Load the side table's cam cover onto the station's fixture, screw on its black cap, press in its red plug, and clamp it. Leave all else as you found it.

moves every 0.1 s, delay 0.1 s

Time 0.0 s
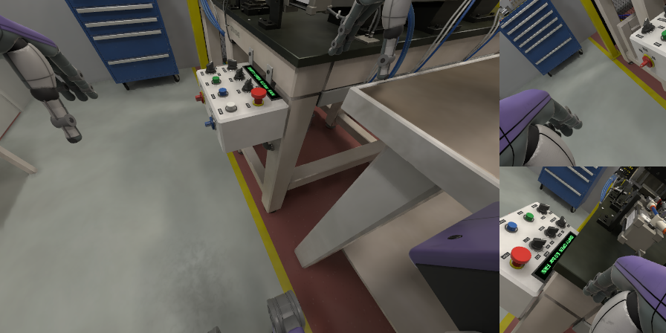C552 R544530336500600500463500593096t515488623i521606624m504606625r487607622e610494266 L429538309500600500537500407096t515512623i521394624m504394625r487393622e384516239 E478552

hold
R500499500 L500499500
R500496500e500497500 L500495500e501500501
R500492499e501493500 L500491500e502499502
R500487499e501488499 L500488499e503496502
R500485499e501483499 L501485499e503492500
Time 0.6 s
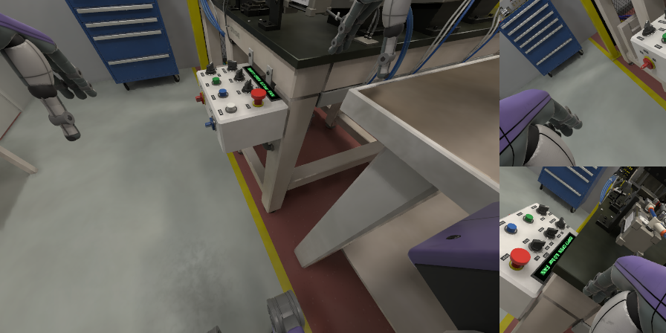C552 R544530336500600500463500593096t515488623i521606624m504606625r487607622e610495267 L428538309500600500537500407096t515512623i521394624m504394625r487393622e384517240 E478552

R500481500e500478498 L500481500e504488500
R501478500e500476497 L500478500e504485500
R501475500e499475497 L500476500e504484500
R500474500501500500500e499475497 L500475500501500500500e505483500
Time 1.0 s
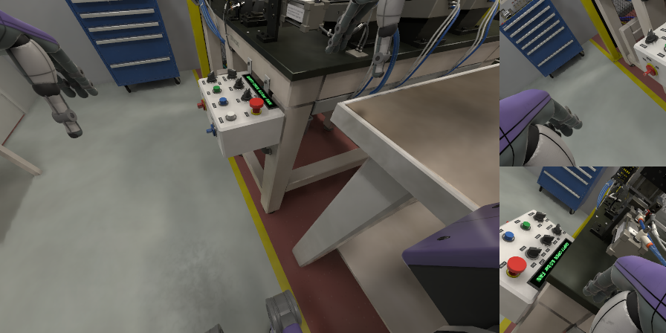C552 R543530339500600500463500593096t515488623i521606624m504606625r487607622e609494268 L428538311500600500537500407096t515512623i521394624m504394625r487393622e385520242 E478552

R500479500e499476498 L500478500e504484499
R500479500e500476498 L500479500e504483499
R500479500e499475498 L500479500e504482499
R500479500e499476498 L500479500e503482499
